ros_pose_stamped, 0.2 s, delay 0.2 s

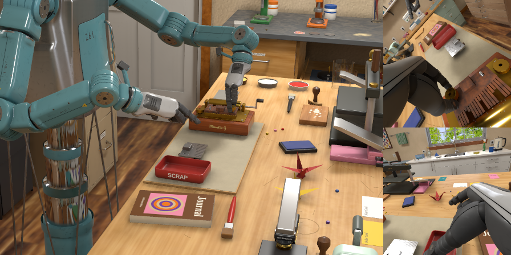R 438 -250 182, 15 74 -65, 99 -16 5, 72, tips 15 -12 123, 16 106 124, 6 44 75. L 513 138 91, 0 0 -100, -1 100 0, 10, tips 13 -29 125, 17 -64 126, 6 -44 70. Base. Camera 843 -1717 755, -22 90 -36, 97 25 2
right_pose: {position: {x: 0.4385, y: -0.2503, z: 0.1820}, orientation: {x: -0.684, y: -0.599, z: -0.332, w: 0.252}}
right_gripper: {position: 0.0719}
right_thumb: {thumb_x: 0.0151, thumb_y: -0.0123, thumb_z: 0.1230}
right_index: {index_x: 0.0156, index_y: 0.1055, index_z: 0.1238}
right_middle: {middle_x: 0.0062, middle_y: 0.0437, middle_z: 0.0746}
left_pose: {position: {x: 0.5130, y: 0.1385, z: 0.0913}, orientation: {x: 0.004, y: -1.000, z: 0.001, w: 0.001}}
left_gripper: {position: 0.0104}
left_thumb: {thumb_x: 0.0125, thumb_y: -0.0288, thumb_z: 0.1246}
left_index: {index_x: 0.0166, index_y: -0.0643, index_z: 0.1257}
left_middle: {middle_x: 0.0063, middle_y: -0.0441, middle_z: 0.0705}
base: {forward: 0.0000, left: 0.0000, turn_left: 0.000}

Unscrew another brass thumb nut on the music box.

right_pose: {position: {x: 0.4383, y: -0.2502, z: 0.1820}, orientation: {x: -0.684, y: -0.599, z: -0.332, w: 0.252}}
right_gripper: {position: 0.0715}
right_thumb: {thumb_x: 0.0150, thumb_y: -0.0120, thumb_z: 0.1231}
right_index: {index_x: 0.0157, index_y: 0.1056, index_z: 0.1242}
right_middle: {middle_x: 0.0057, middle_y: 0.0430, middle_z: 0.0754}
left_pose: {position: {x: 0.5127, y: 0.1386, z: 0.0917}, orientation: {x: 0.004, y: -1.000, z: 0.001, w: 0.001}}
left_gripper: {position: 0.0169}
left_thumb: {thumb_x: 0.0140, thumb_y: -0.0243, thumb_z: 0.1238}
left_index: {index_x: 0.0166, index_y: -0.0687, index_z: 0.1249}
base: {forward: -0.0001, left: 0.0001, turn_left: 0.000}
